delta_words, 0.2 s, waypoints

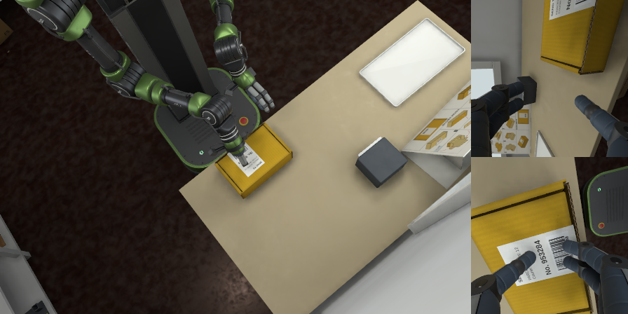R -190 1414 472, 2 100 -3, -48 3 87, 34, tips 0 -26 146, 12 25 147, -12 25 146. L -96 1371 627, 54 53 -65, -34 85 41, 65, tips 0 41 145, 12 -40 147, -12 -41 147. Base. Camera 2334, -13 94 31, 99 14 0

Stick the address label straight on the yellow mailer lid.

R left 3 down 23 near 3 tipaway 0 open 1t500500500i500500500m500500500 L right 1 down 1 near 1 tipnear 1 open 1t500500500i500500500m500500500 B500500500
